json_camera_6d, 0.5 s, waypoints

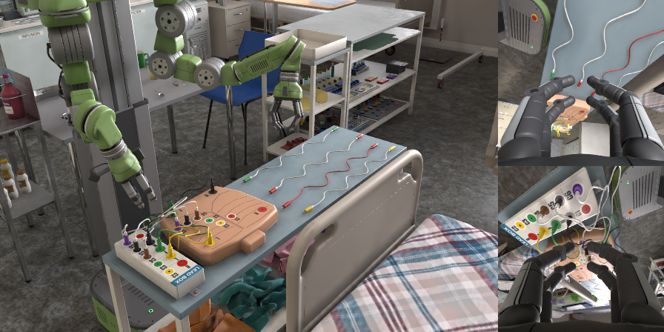R -271 81 1301, 35 75 56, -38 -43 82, 17, tips 18 -17 146, 18 17 146, -18 17 147, -18 -16 146. L 120 -130 1664, -7 98 17, 95 12 -28, 17, tips 18 16 147, 18 -17 147, -18 -17 146, -18 17 147. Base. Camera 855, -3 -88 -48
{"right": {"position": [-0.271, 0.081, 1.301], "rotation": [-0.857, 0.497, -0.133, -0.378, -0.431, 0.819], "gripper": 0.017, "thumb": [0.018, -0.017, 0.146], "index": [0.018, 0.017, 0.146], "middle": [-0.018, 0.017, 0.147], "ring": [-0.018, -0.016, 0.146]}, "left": {"position": [0.120, -0.130, 1.664], "rotation": [0.297, -0.143, 0.944, 0.952, 0.121, -0.281], "gripper": 0.017, "thumb": [0.018, 0.016, 0.147], "index": [0.018, -0.017, 0.147], "middle": [-0.018, -0.017, 0.146], "ring": [-0.018, 0.017, 0.147]}, "base": [0.000, 0.000, 0.000]}

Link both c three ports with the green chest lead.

{"right": {"position": [-0.271, 0.082, 1.301], "rotation": [-0.863, 0.488, -0.133, -0.370, -0.429, 0.824], "gripper": 0.018, "thumb": [0.018, -0.017, 0.147], "index": [0.018, 0.017, 0.146], "middle": [-0.018, 0.017, 0.146], "ring": [-0.018, -0.016, 0.146]}, "left": {"position": [0.120, -0.130, 1.664], "rotation": [0.297, -0.149, 0.943, 0.952, 0.124, -0.280], "gripper": 0.016, "thumb": [0.018, 0.015, 0.146], "index": [0.018, -0.017, 0.146], "middle": [-0.018, -0.017, 0.146], "ring": [-0.018, 0.017, 0.147]}, "base": [-0.025, 0.146, 0.000]}
